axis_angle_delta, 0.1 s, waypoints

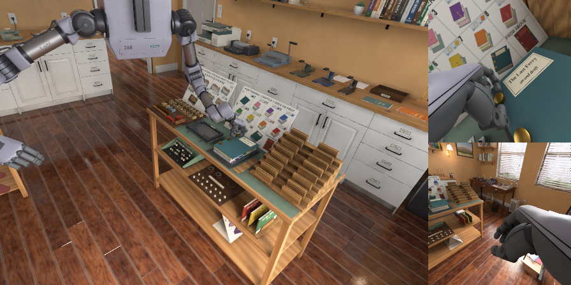R 420 -479 307, -19 49 -85, 81 57 15, 14, tips 15 32 125, 22 62 125, 5 61 126, -11 40 66, -27 37 60. L 252 493 50, 1 -1 -100, 0 -100 1, 15, tips 15 -25 108, 23 -67 109, 5 -43 74, -11 -40 66, -27 -37 59. Base. Camera 1257 -332 867, -69 45 -56, 50 86 8

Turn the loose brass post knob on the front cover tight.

right position: 0.0 0.0 0.0; rotation: 0.81 -0.43 0.40 0.8; gripper: 1.5; thumb: 0.0 0.0 0.0; index: 0.0 0.0 0.0; ring: 0.0 0.0 -0.1; little: 0.0 0.0 0.0
left position: 0.0 -0.1 -0.2; rotation: 0.01 0.04 1.00 26.9; gripper: 1.4; thumb: 0.0 0.0 0.0; index: 0.0 0.0 0.1; middle: 0.0 0.0 0.0; ring: 0.0 0.0 0.1; little: 0.0 0.0 -0.1
base: 0.0 -0.1 0.0
